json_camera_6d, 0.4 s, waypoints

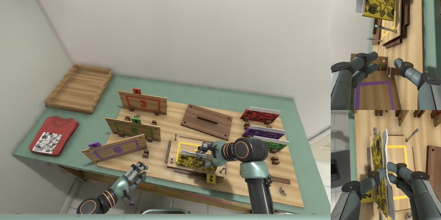R 146 188 674, -43 31 85, 21 -88 42, 0, tips 0 -7 145, 12 8 147, -12 8 146. L -94 258 690, 64 -34 69, -7 86 50, 28, tips 0 23 146, 12 -22 147, -12 -22 147. Base. Head 0 54. Camera 1641, 0 -58 -81
{"right": {"position": [0.146, 0.188, 0.674], "rotation": [-0.879, -0.362, -0.310, 0.214, -0.881, 0.423], "gripper": 0.000, "thumb": [0.000, -0.007, 0.145], "index": [0.012, 0.008, 0.147], "middle": [-0.012, 0.008, 0.146]}, "left": {"position": [-0.094, 0.258, 0.690], "rotation": [0.762, 0.371, -0.530, -0.075, 0.864, 0.498], "gripper": 0.028, "thumb": [0.000, 0.023, 0.146], "index": [0.012, -0.022, 0.147], "middle": [-0.012, -0.022, 0.147]}, "base": [0.000, 0.000, 0.000], "head": [0.000, 0.949]}

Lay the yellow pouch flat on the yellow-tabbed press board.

{"right": {"position": [0.159, 0.168, 0.736], "rotation": [-0.853, -0.458, -0.251, 0.216, -0.747, 0.628], "gripper": 0.000, "thumb": [0.000, 0.000, 0.142], "index": [0.012, 0.000, 0.144], "middle": [-0.012, 0.001, 0.143]}, "left": {"position": [-0.092, 0.257, 0.692], "rotation": [0.763, 0.371, -0.530, -0.077, 0.866, 0.495], "gripper": 0.028, "thumb": [0.000, 0.023, 0.146], "index": [0.012, -0.022, 0.146], "middle": [-0.012, -0.021, 0.147]}, "base": [0.000, 0.000, 0.000], "head": [0.001, 0.949]}
